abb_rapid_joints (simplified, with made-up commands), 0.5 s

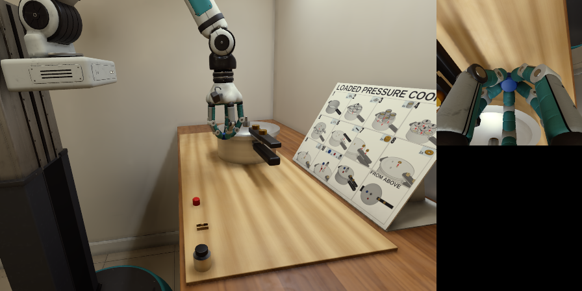R joints 14 38 115 -1 28 -115, 516 -111 141, -1 -1 -100, -21 98 -1, 20, tips 0 -19 147, 18 -6 146, 11 14 147, -11 14 147, -18 -6 146. Torso joints 862. Base. Camera 375 -828 328, 16 94 -30, 98 -18 -4
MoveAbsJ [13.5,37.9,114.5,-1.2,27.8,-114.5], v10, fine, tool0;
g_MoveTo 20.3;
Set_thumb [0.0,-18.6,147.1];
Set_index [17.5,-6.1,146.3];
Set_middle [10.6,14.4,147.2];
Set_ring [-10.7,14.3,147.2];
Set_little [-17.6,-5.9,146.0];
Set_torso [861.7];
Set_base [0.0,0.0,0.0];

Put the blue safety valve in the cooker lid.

MoveAbsJ [-0.3,37.2,106.4,-0.4,36.6,-140.0], v300, fine, tool0;
g_MoveTo 5.6;
Set_thumb [0.0,-8.4,142.3];
Set_index [5.7,-2.1,139.5];
Set_middle [2.1,2.3,139.6];
Set_ring [-2.2,2.3,139.7];
Set_little [-6.5,-2.2,140.1];
